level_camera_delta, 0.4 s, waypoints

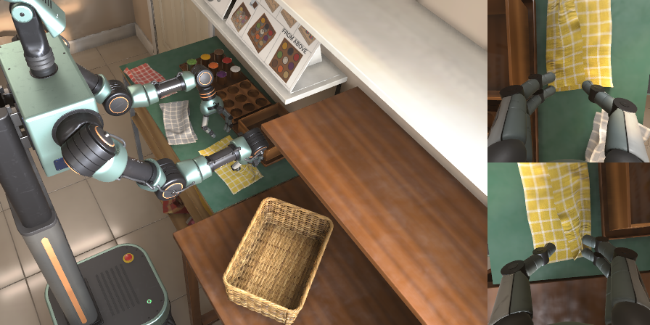R 46 1405 1201, -10 92 38, 86 -11 50, 40, tips 0 -29 146, 12 28 147, -12 28 147. L -53 1405 1368, 28 92 -27, -86 11 -50, 40, tips 0 29 145, 12 -28 146, -12 -28 147. Base. Camera 1484, 2 76 65, 100 -3 0

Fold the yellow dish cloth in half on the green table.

R475491485498499503500t500500500i500500500m500500500 L475492486498500502501t500500500i500500500m500500500 B500500500
